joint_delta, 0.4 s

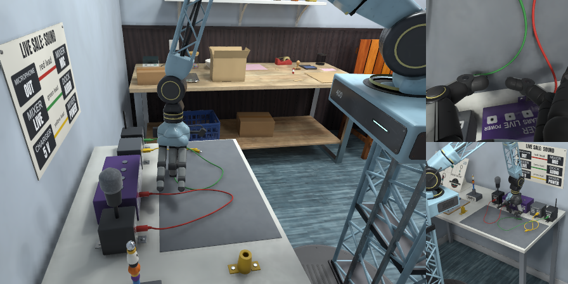R joints 25 54 14 111 -16 18 -92, 636 -111 37, 0 11 -99, -1 99 11, 27, tips 0 -26 157, 30 123 159, 0 24 160, -30 125 157. Torso joints 621. Base. Camera 544 669 572, -4 -88 -48, -100 2 3

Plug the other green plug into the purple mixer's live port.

R486497451486569487614502t500498500i500502498m500501500r500500501 B500500500
